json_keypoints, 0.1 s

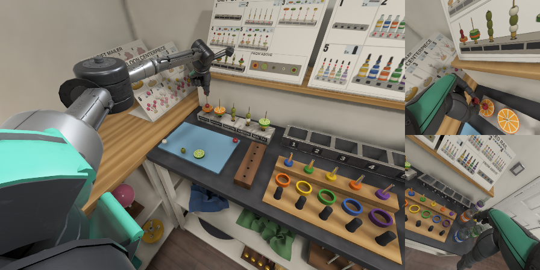R 441 -176 281, 0 0 -100, 100 0 0, 96, tips 15 -12 123, 21 106 124, 4 106 125, -13 107 122, -28 104 102. L 655 534 148, 6 -4 -100, -53 -85 0, 7, tips 15 -31 124, 16 -62 126, 6 -44 68, -10 -41 61, -21 -40 55. Base. Head 41 35. Camera 125 58 515, 53 53 -66, 65 -76 -9
{"right": {"points": [441.4, -176.4, 401.5, 383.3, -176.4, 281.5, 499.3, -176.5, 281.4], "thumb": [14.9, -12.0, 123.1], "index": [21.1, 105.6, 124.2], "middle": [3.9, 106.3, 125.3], "ring": [-12.6, 106.7, 121.6], "little": [-28.2, 104.4, 102.2]}, "left": {"points": [647.2, 538.3, 267.8, 647.5, 522.1, 148.2, 662.0, 545.0, 148.2], "thumb": [14.9, -30.5, 124.1], "index": [15.7, -61.5, 125.8], "middle": [6.4, -43.8, 68.1], "ring": [-9.7, -40.8, 61.0], "little": [-21.3, -40.3, 54.8]}, "base": [0.0, 0.0, 0.000], "head": [0.713, 0.617]}

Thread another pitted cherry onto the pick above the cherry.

{"right": {"points": [441.5, -176.5, 401.4, 383.4, -176.5, 281.5, 499.4, -176.6, 281.4]}, "left": {"points": [647.3, 538.3, 257.4, 649.7, 525.2, 137.7, 660.3, 542.1, 137.7], "thumb": [16.0, -36.2, 122.8], "index": [16.3, -56.1, 124.3], "middle": [6.3, -43.7, 68.8], "ring": [-9.8, -40.5, 61.1], "little": [-21.0, -40.3, 54.7]}, "base": [0.0, 0.1, 0.000]}
